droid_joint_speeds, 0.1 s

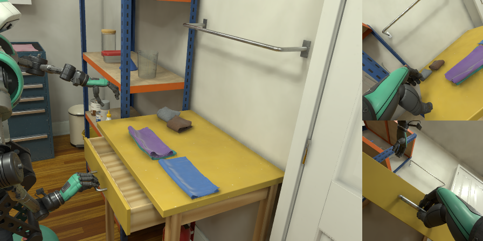R joints 3 53 -72 89 -108 -84 148, 346 -233 765, 94 12 -33, 32 6 94, 1, tips 16 38 123, 22 55 125, 3 52 125, -12 53 122, -28 54 110. L joints 64 46 -72 129 12 -76 72, 502 56 1005, 42 -6 -90, -89 14 -43, 60, tips 15 -9 125, 21 -84 126, 4 -84 125, -12 -85 122, -28 -86 109. Torso joints 283. Base. Camera 73 -1345 1515, 47 80 -38, 87 -48 7

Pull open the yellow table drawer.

[-0.17, 0.12, -0.07, 0.16, -0.04, -0.09, -0.09, 1.00, 0.000, 0.000, 0.000, 0.000, 0.000, 0.000, 0.000, 0.000, 0.000, 0.000, 0.000, 0.000, 0.000, 0.000, 0.000, 0.00, -0.01, 0.00, -0.01, 0.00, 0.00, 0.00, 0.38, 0.000, 0.000, 0.000, 0.000, 0.000, 0.000, 0.000, 0.000, 0.000, 0.000, 0.000, 0.000, 0.000, 0.000, 0.000, 0.000, 0.000, 0.000, 0.00]
